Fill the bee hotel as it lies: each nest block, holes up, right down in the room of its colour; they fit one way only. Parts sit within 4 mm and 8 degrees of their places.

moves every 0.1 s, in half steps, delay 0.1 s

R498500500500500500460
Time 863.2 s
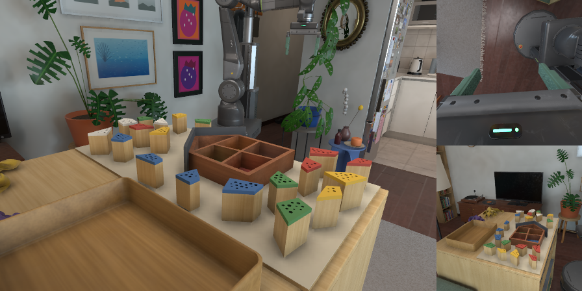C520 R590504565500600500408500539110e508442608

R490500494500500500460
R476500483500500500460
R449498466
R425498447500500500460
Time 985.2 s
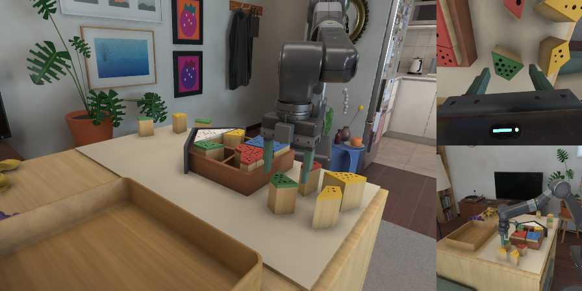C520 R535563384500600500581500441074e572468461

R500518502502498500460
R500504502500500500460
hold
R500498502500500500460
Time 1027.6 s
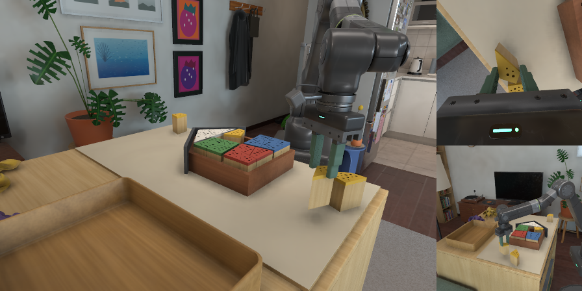C520 R551554380500600500458500591040e581466461

R454416576500428500500
R452446578502426500500
R452474578502426502500
R454492576500426502500
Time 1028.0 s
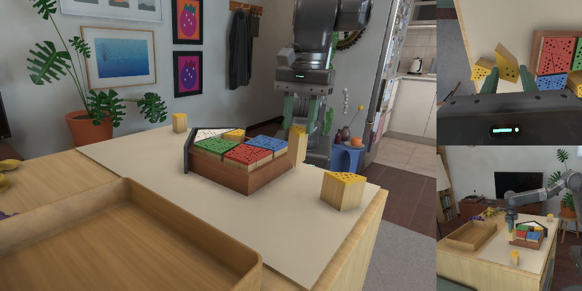C520 R541539396500600500417500555040e578456476

R454496578500426500500
R454498578500426500500
R454500578500426500500
R454500578502426502500
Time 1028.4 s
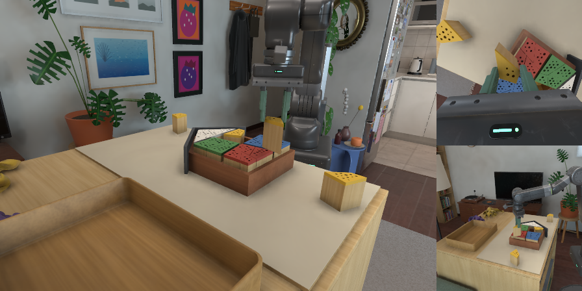C520 R530539413500600499400500503040e576451487

R454498578500426502500
R454498576500426500500
R456498578500426500500
R456498578500424502500
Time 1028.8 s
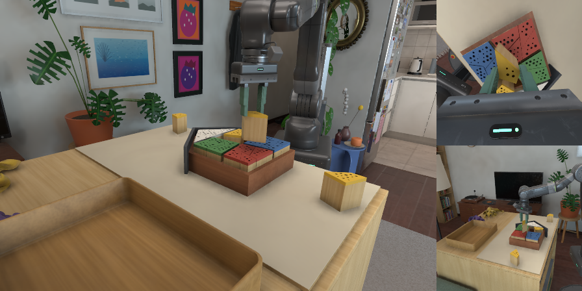C520 R518539431501600499417500444040e573447498

R456498578500426502500
R455504574500428502500
R458514569502434500500
R471516552502450500500
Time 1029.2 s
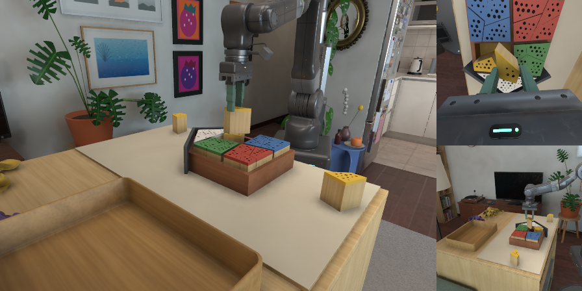C520 R508541447501600500458500409040e572446504

R483516533500468502500
R493508516500484502500
R499502506
hold
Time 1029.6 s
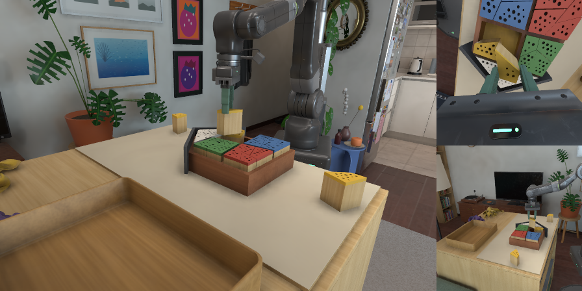C520 R506543451500600500472500404040e571446505

hold
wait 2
R504498499
hold
hold
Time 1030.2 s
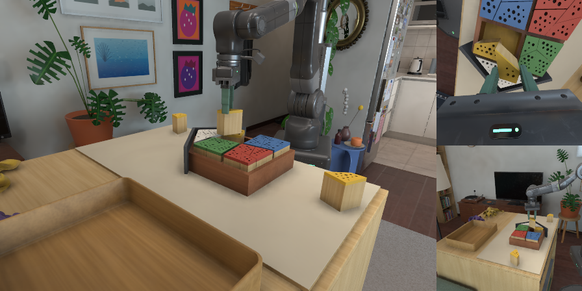C520 R506543451500600500472500404040e571446505

hold
R502504502498498500500
R501510504
R501516504
R500522502
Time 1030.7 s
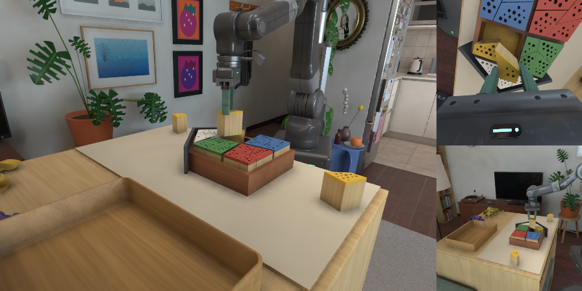C520 R506545451500600499473499404040e570446505

R503526503
R503528503
R503526503
R500526502
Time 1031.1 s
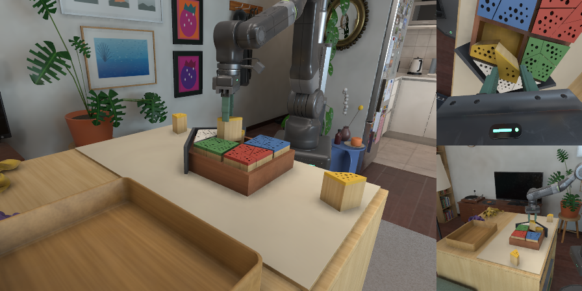C520 R506550452500600499473500404040e569447503

R500528502
R498534500
R498534500
R498530502
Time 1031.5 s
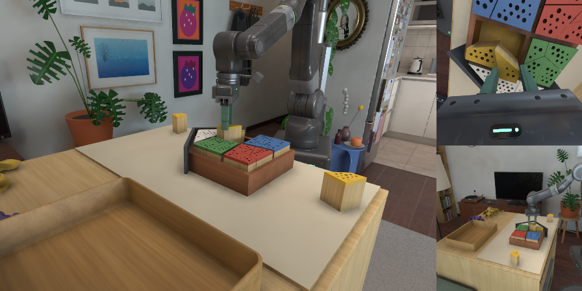C520 R506557452500600499473499404040e567448501

R500522502
R502514502
R502506500
hold
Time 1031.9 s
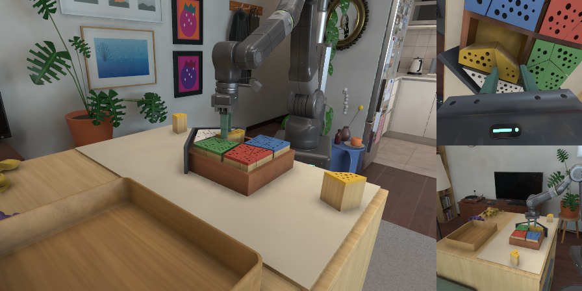C520 R505562452500600499473500404040e565449498

hold
R500498502500500500510
R500498502500500500505
hold
hold
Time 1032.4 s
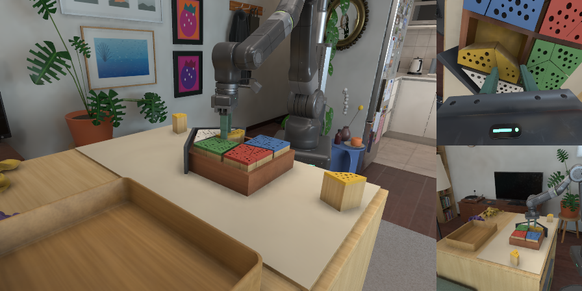C520 R505562452500600500473500404040e565449498

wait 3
R502500502
hold
hold
R506488499
R510476492500498500522
R529470473
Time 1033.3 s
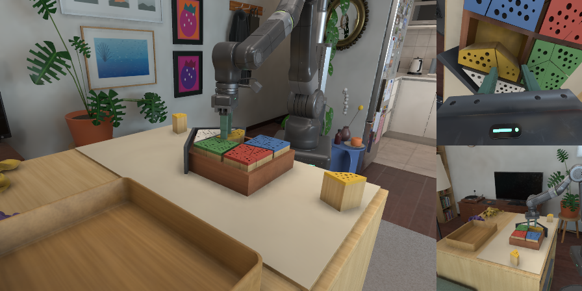C520 R506562452500600500473500404045e565449498

R549474452500496500500
R567482434500494500500
R579492421500492500500
R584498416500492500500
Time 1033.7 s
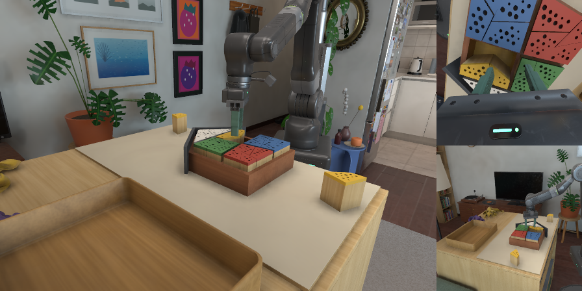C520 R515556442500600500476500403067e570448498

R584500416498492498500
R584500418498492498500
R584500418500492500500
R584500418500492500500
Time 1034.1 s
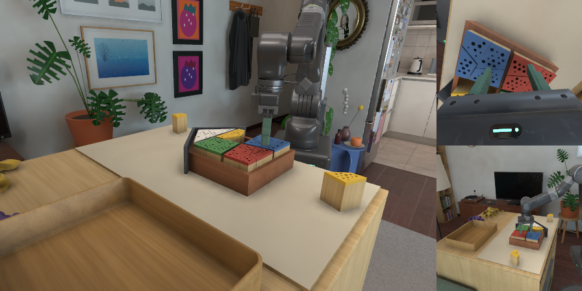C520 R536556422500600500483500402067e577450489

R582500418500494498500
R582498416498494498500
R582502418498492498500
R581510420500492500500
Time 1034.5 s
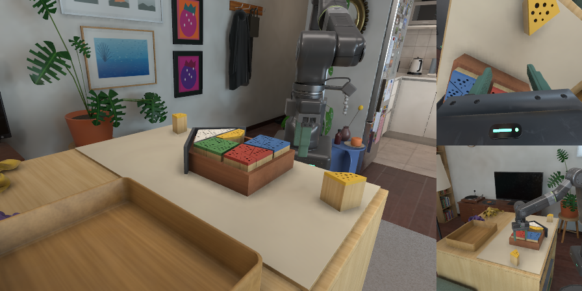C520 R551556406500600500487500401067e582453481

R574520426500492500500
R556526447
R534524468498498498500
R515514486
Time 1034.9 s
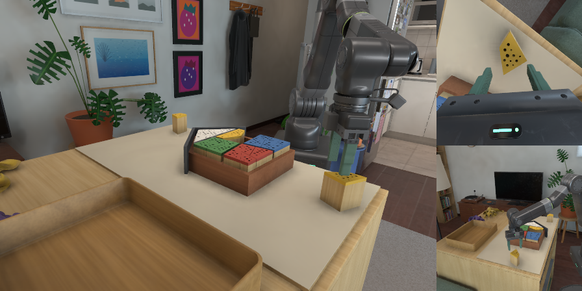C520 R567560390499600501492501400067e588459470

hold
hold
hold
hold
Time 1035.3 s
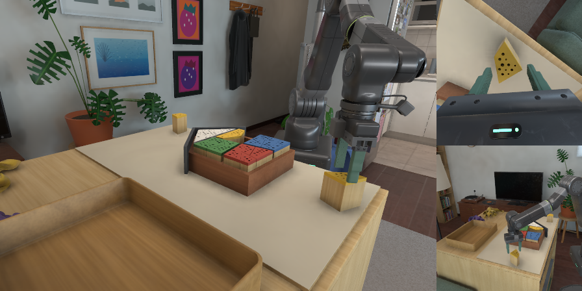C520 R569562388500600500492500400067e588460468

hold
R497498503
hold
hold
R498498502
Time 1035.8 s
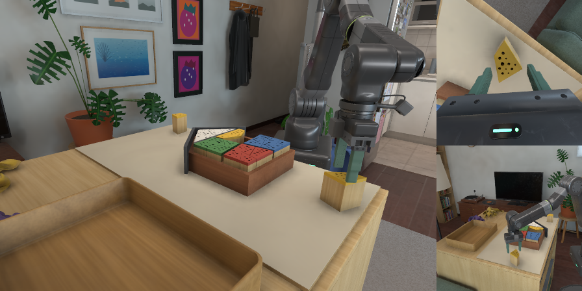C520 R569562388500600500492500400067e588460468

hold
R498500502
R500512502
R500522502500498500460
R500516502500498500460
R500504502500500500460
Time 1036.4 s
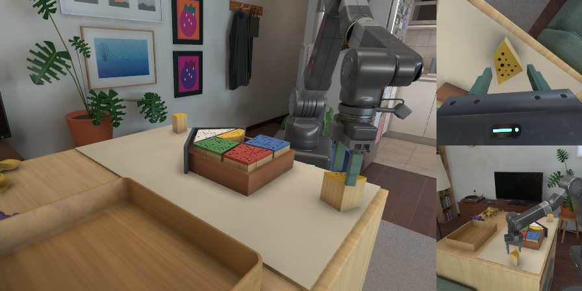C520 R569566388500600500493500400064e588461467

R500498502500500500460
R500498502500500500490
R498498502500500500490
R498498502500500500490
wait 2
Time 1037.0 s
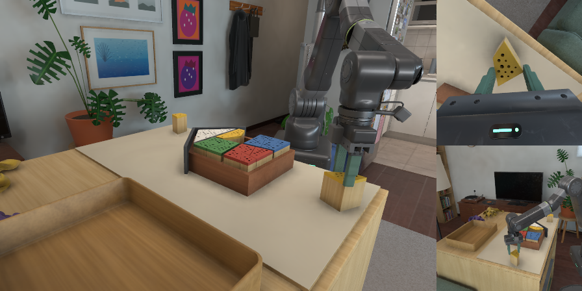C520 R569566388500600500493500400052e588461467

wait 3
R484472520500496500500
R466446538500492500500
R448424559500486500500
R436418570500482500500
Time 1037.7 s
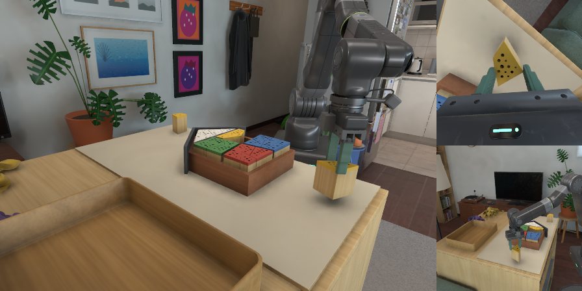C520 R564558393500600500498500400052e587458471

R427418576500480500500
R422426581500480500500
R419446588500478500500
R414466593502476500500
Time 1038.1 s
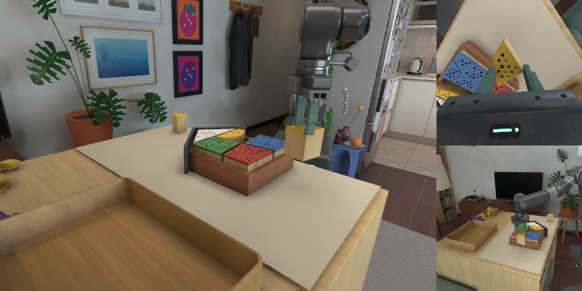C520 R545541412500600499515499401052e581449491

R411482596502476502500
R409494596500476502500
R409504598500474502500
R412512593500476502500
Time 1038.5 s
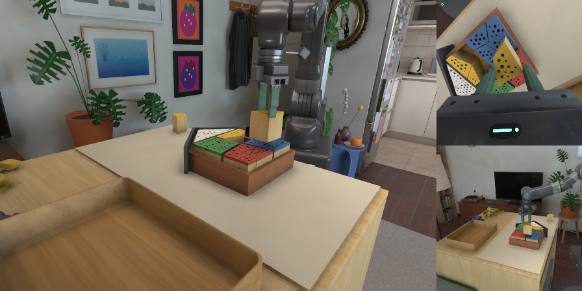C520 R525539433500600500533500406052e577446501

R429516575500482500500
R452518552500486500500
R475512526
R494504510502498502500
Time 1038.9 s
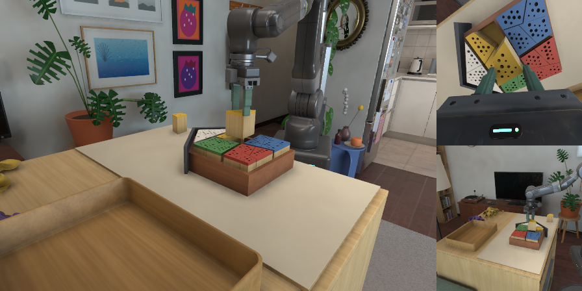C520 R514543444501600499543499410052e574446504

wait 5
R502498500
hold
hold
R502500502
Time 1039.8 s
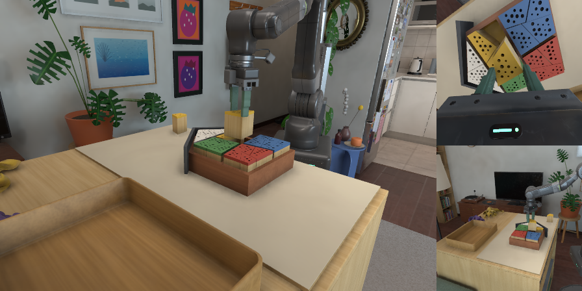C520 R514543444500600500543500410052e573446504

hold
R502500502
R500504502498498500500
R500512502
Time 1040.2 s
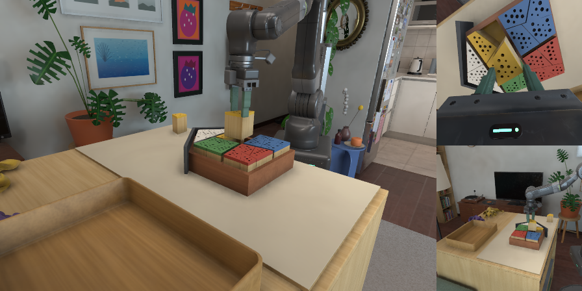C520 R514543444500600500543500410052e573446504

R502520502
R501524504
R499526504
R499526506
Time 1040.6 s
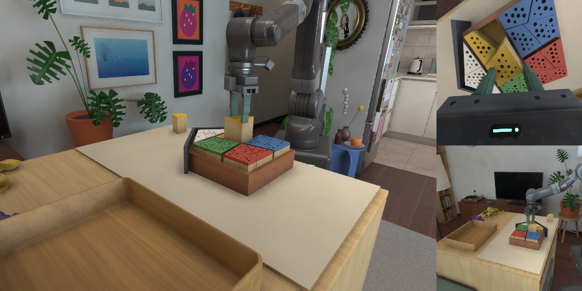C520 R514549445500600499544500410052e572447502

R501526504
R502526502
R502532500
R502534500
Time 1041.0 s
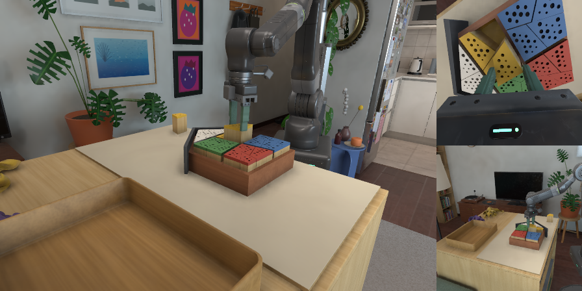C520 R514554445500600499544500410052e571447500

R502534500
R502526500
R502518502
R502510502
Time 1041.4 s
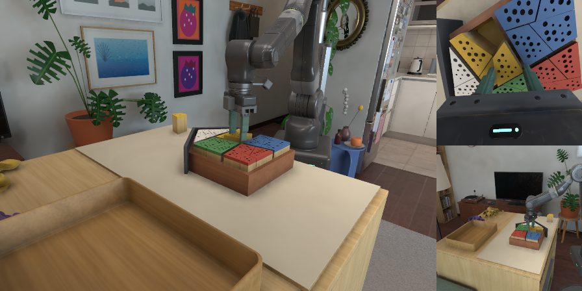C520 R514561445500600500544500410052e569449497

hold
hold
R502500502500500500510
R502500502500500500505
hold
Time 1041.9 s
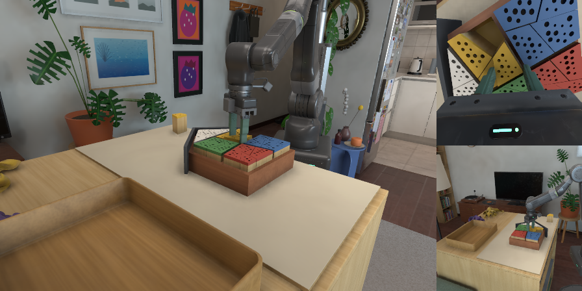C520 R514562445500600500544500410052e568449496

hold
hold
R500500500
hold
hold
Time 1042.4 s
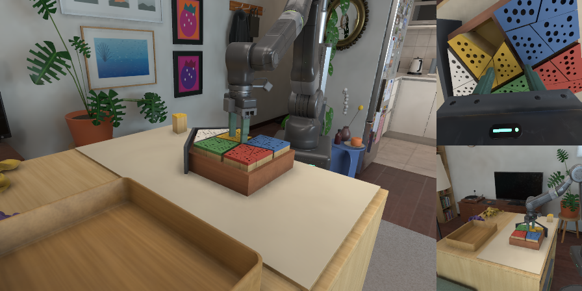C520 R514562445500600500544500410057e568449496

hold
R499488504500502500500
R495476513500506500512
R480470537500518500500
R461472564500532500500
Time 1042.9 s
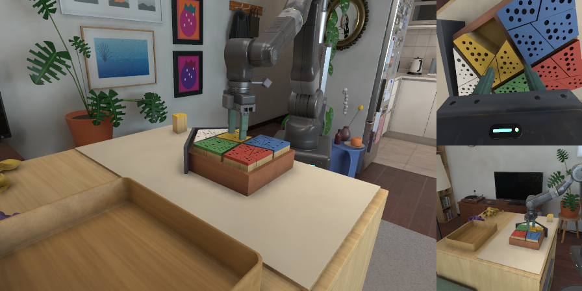C520 R513559447500600500540500408057e569448498

R446482588500544500500
R437494602500552500500
R434500609500556500500
R432500609500556502500
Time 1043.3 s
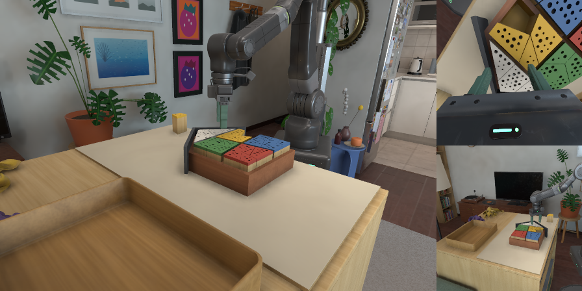C520 R500556466501600499507499400069e567447505

R432498609500556502500
R432498609502556500500
R432500609502556500500
R432500609502556502500
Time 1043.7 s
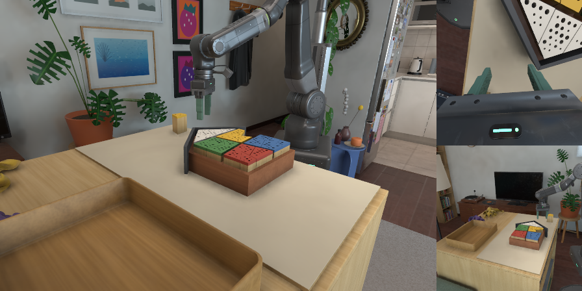C520 R485556489501600499465499406069e560447512

R432498609502556502500
R434500609502556502500
R435512605502554502500
R440522598502550502500
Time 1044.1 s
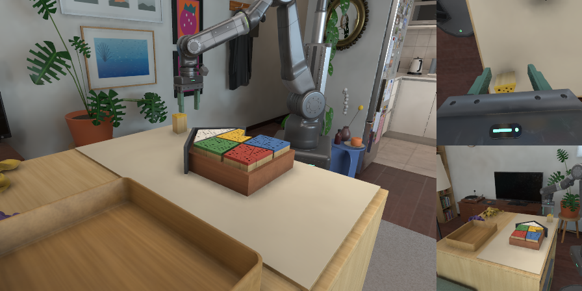C520 R468557515500600499426500432069e548451519

R455526574500538500500
R472524547500524500500
R488516521502512502500
hold
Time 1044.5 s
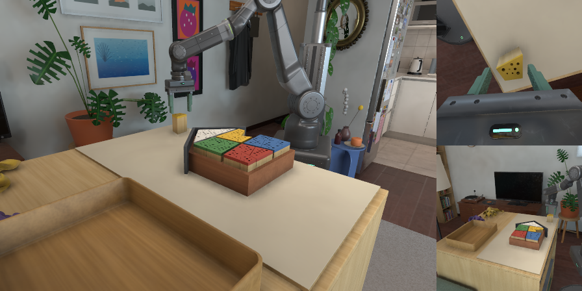C520 R461562527500600499414500449069e540454522

R502500500
hold
R500500500
R500510500
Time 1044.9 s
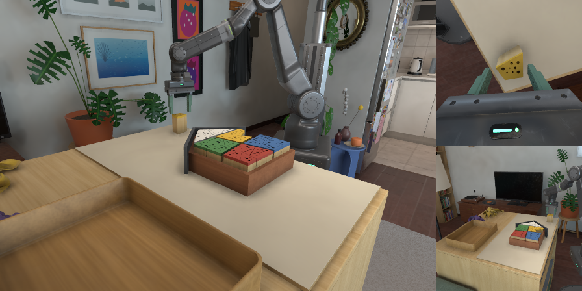C520 R461563527500600500414500449069e540455522

R502520500500500500460
R502516502500500500460
R502504500500500500460
R502498500500500500460
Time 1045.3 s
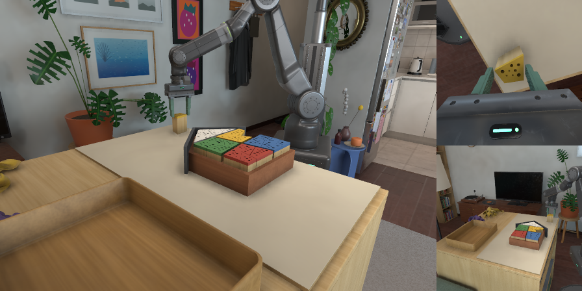C520 R461566527500600500414500449054e538455522

R502498500500500500490
R502498500500500500490
R502498500500500500490
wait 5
R508478492500510502500
R518452482500522502500
R535424463500540500500
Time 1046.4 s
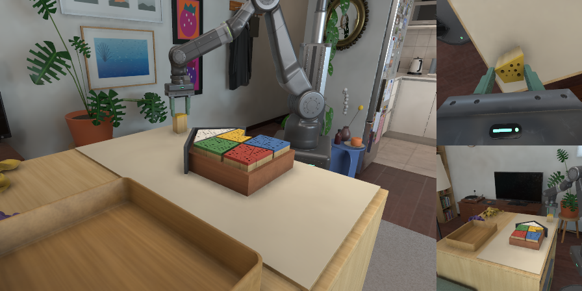C520 R461564526500600500412500452054e539455521

R546408451498556498500
R553406443498566500500
R554416441500570500500
R556446440500572498500
